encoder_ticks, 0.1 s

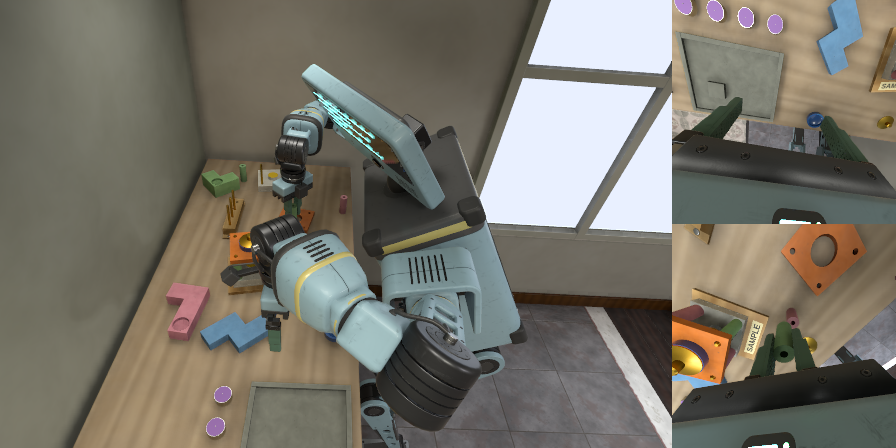R joints 135 43 -90 124 104 -91 122, 402 -155 963, 0 1 -100, -64 -77 -1, 23. L joints 15 124 38 126 127 -85 50, 365 296 1057, 0 0 -100, 0 -100 0, 110. Torso joints 358. Base. Camera 275 786 1717, 0 -77 -64, -100 -5 7
3584,2535,1020,3464,3231,1008,3434,23,2217,3458,2481,3483,3493,1085,2622,110,358,0,0,2048

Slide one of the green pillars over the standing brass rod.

3586,2621,1031,3446,3234,970,3336,13,2217,3459,2481,3483,3493,1084,2622,110,358,0,0,2048
